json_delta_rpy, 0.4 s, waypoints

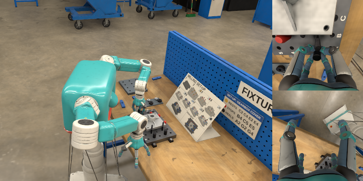R 289 -357 166, -1 0 -100, -17 98 0, 126, tips 0 -73 123, 72 0 123, 0 72 123, -72 0 123. L 291 141 55, 0 -1 -100, -29 -96 1, 15, tips 0 13 123, 14 0 123, 0 -15 123, -14 0 123. Base. Camera 287 -1224 1079, -1 85 -53, 100 5 6

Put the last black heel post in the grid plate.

{"right": {"position": {"x": 0.0, "y": 0.0, "z": -0.7}, "rotation": {"roll": 0.1, "pitch": -0.5, "yaw": -0.2}, "thumb": {"thumb_x": 0.0, "thumb_y": 0.1, "thumb_z": 0.0}, "index": {"index_x": -0.1, "index_y": 0.0, "index_z": 0.0}, "middle": {"middle_x": 0.0, "middle_y": -0.1, "middle_z": 0.0}}, "left": {"position": {"x": 0.2, "y": -0.1, "z": -10.3}, "rotation": {"roll": 0.6, "pitch": -0.2, "yaw": -0.3}, "grip": 0.00, "thumb": {"thumb_x": 0.0, "thumb_y": -11.6, "thumb_z": -5.9}, "index": {"index_x": -18.9, "index_y": -2.0, "index_z": -10.0}, "middle": {"middle_x": 2.0, "middle_y": 18.1, "middle_z": -9.1}, "ring": {"ring_x": 14.0, "ring_y": -2.0, "ring_z": -8.0}}, "base": {"forward": -0.1, "left": 0.2, "turn_left": 0.1}}
